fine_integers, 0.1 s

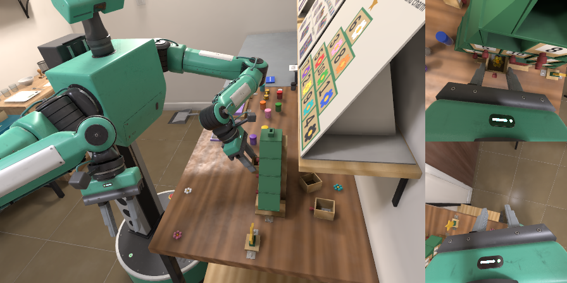R 408 -427 247, 24 -35 -91, -84 -55 -1, 40. L 550 -13 108, 50 10 -86, 19 -98 -1, 47. Base. Camera 781 -629 697, -41 69 -59, 90 41 -14
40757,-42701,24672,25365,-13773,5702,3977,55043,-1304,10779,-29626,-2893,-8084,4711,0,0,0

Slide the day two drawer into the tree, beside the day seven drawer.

40768,-42707,24666,25369,-13777,5702,3977,55591,-1227,10788,-29624,-2891,-8096,3750,7,1,1
